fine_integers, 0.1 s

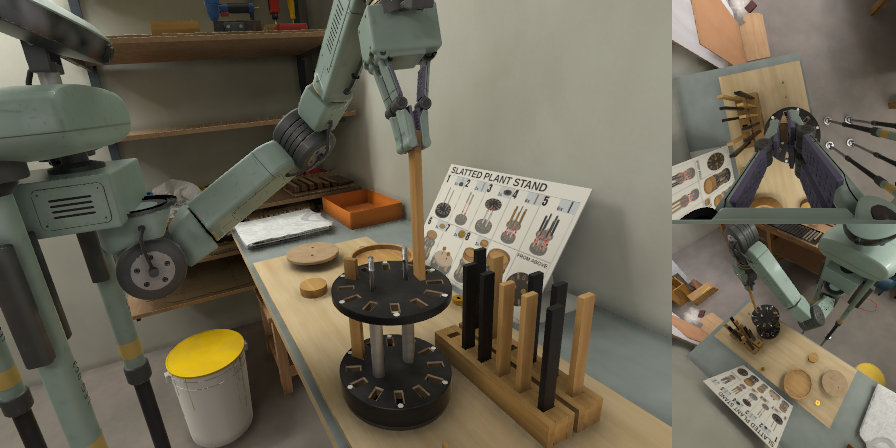R 611 -277 1223, -2 -31 -95, -100 9 -1, 8. Base. Camera 398 -700 1272, 23 92 -31, 96 -27 -9
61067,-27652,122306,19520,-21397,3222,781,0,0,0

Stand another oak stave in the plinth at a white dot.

57856,-28071,121438,17313,-22951,2742,4,1,3,0
